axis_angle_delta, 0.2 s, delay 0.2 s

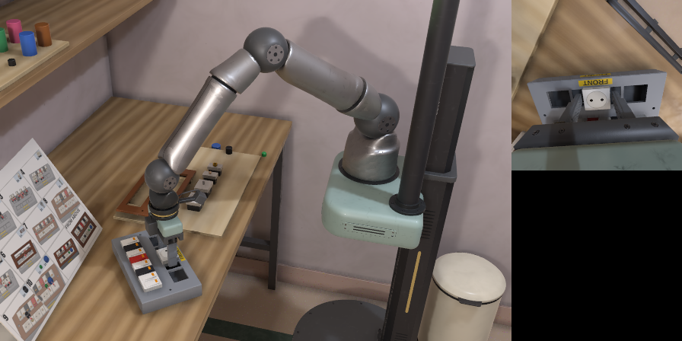R 480 382 48, 0 -1 -100, -66 75 -1, 56. Base. Camera 23 1431 996, 19 -83 -53, -97 -24 2

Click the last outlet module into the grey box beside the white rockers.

position: 0.1 -0.8 2.2; rotation: 0.00 0.00 -1.00 2.4; gripper: 5.5
